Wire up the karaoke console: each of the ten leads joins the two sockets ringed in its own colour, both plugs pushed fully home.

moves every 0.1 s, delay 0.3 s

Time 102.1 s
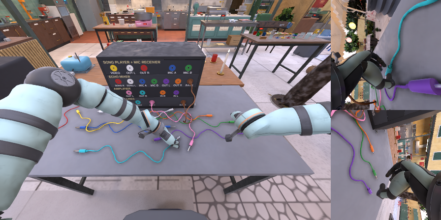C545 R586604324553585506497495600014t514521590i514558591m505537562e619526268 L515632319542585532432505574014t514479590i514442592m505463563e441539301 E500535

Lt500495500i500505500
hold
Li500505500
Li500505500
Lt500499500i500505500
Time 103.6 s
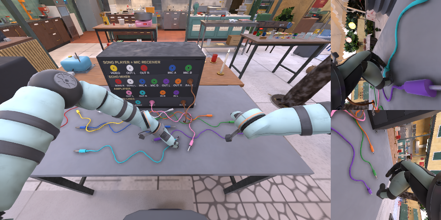C545 R586604324553585506497495600014t514521590i514558591m505537562e619526268 L515633319542585533432505573004t515473590i515451591m506463559e441540302 E500535

L499484499t502485493i503514491m500500497
L498471500t503482490i504517488
L491464504500497500500t503481490i504518488
L481465510500492500500m500499498e486471491
L469476517500487500500e478482492
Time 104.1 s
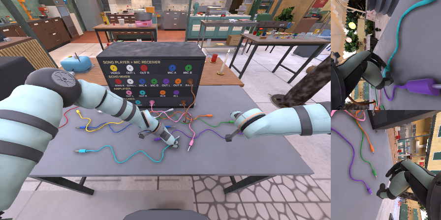C545 R586604324553585506497495600014t514521590i514558591m505537562e619526268 L514630319542585533432505573003t515473590i516451591m506463555e440537301 E500535

L460489523500483500500t502481489e471493493
L457494527500481500500
L457495527500481500500
L457495526500481500500
L457497527500481500500
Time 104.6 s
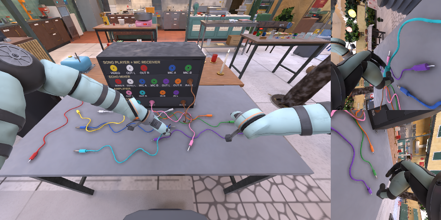C545 R586604324553585506497495600014t514521590i514558591m505537562e619526268 L502617327535585540420505560004t515473590i515452592m506462553e429525297 E500535

L457499528500482500500
L457501529500482500500
L458503530501481500500
L461504531501482501500
L472505531500487501500
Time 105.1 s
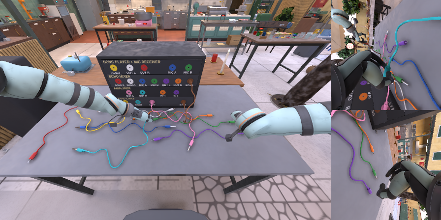C545 R586604324553585506497494600014t514521590i514558591m505537562e619525268 L478615343519585549404506527004t515473590i515452592m506462553e414526292 E500535

L485506530501493500500e508516509
L495507528501497500500e511520511
L499507523e514518511
L501503513e510513508
hold
